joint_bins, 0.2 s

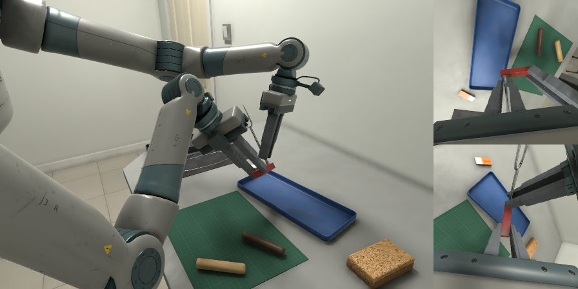R joints 25 -6 -46 108 -19 -107 164, 599 32 130, 61 -11 -79, 62 -55 56, 21. L joints 67 14 -66 65 -105 106 -4, 654 88 135, -28 -3 -96, -75 -61 24, 16. Torso joints 806. Camera 320 -512 476, 29 86 -41, 94 -34 -6

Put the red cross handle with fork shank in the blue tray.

128 128 128 128 128 128 128 0 131 128 124 126 132 128 127 31 128
